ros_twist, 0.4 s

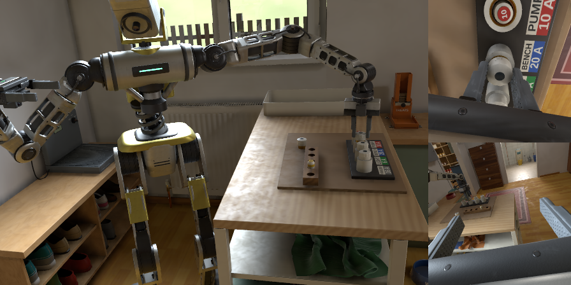R 314 -298 388, 37 93 -7, 93 -37 -1, 110. L 287 662 90, 0 0 -100, 63 78 0, 34. Base. Camera 1417 -118 599, -91 21 -36, 26 96 -9

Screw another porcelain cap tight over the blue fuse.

right_twist: {linear: {x: 0.000, y: 0.000, z: 0.000}, angular: {x: 0.00, y: 0.00, z: 0.00}}
right_gripper: {position: 0.110}
left_twist: {linear: {x: 0.000, y: -0.001, z: -0.001}, angular: {x: 0.00, y: 0.00, z: -2.24}}
left_gripper: {position: 0.025}
cmd_vel: {linear: {x: 0.000, y: 0.000}, angular: {z: 0.000}}
